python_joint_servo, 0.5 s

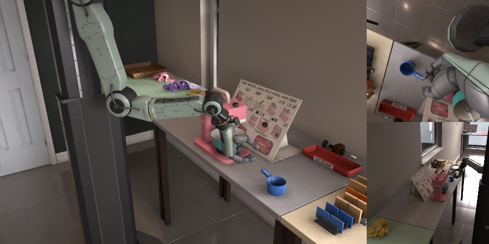R joints -49 6 91 13 -73 151, 415 465 945, 21 88 -43, -10 -42 -90, 23, tips 20 35 148, 31 77 150, 8 77 150, -13 49 79. Torso joints 833. Base. Camera 1277 -299 1549, -81 44 -39, 49 87 -3
arm.servo_j([-0.849, 0.109, 1.591, 0.232, -1.275, 2.630])
arm.gripper.move(0.023)
arm.move_thumb(0.020, 0.035, 0.148)
arm.move_index(0.031, 0.077, 0.150)
arm.move_middle(0.008, 0.077, 0.150)
arm.move_ring(-0.013, 0.049, 0.079)
torso.move(0.833)
base.move(0.000, 0.000, 0.000)

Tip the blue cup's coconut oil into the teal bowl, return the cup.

arm.servo_j([-0.844, 0.108, 1.592, 0.241, -1.271, 2.625])
